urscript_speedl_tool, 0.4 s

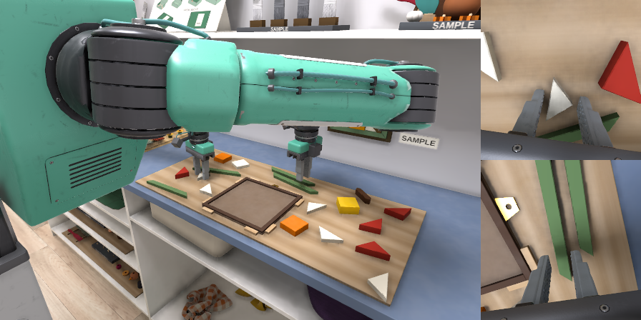R 188 426 828, 0 100 0, 75 0 66, 25. L -145 462 923, 0 100 0, -64 0 77, 41. Base. Camera 484, -1 41 91, 100 2 0

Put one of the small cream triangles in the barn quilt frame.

speedl(in_tool([0.000, 0.000, 0.000, 0.00, 0.00, 0.00]), a=5) # right
rq_move(198) # right
speedl(in_tool([0.000, 0.000, 0.000, 0.00, 0.00, 0.00]), a=5) # left
rq_move(216) # left
set_base([0.000, 0.000, 0.000])
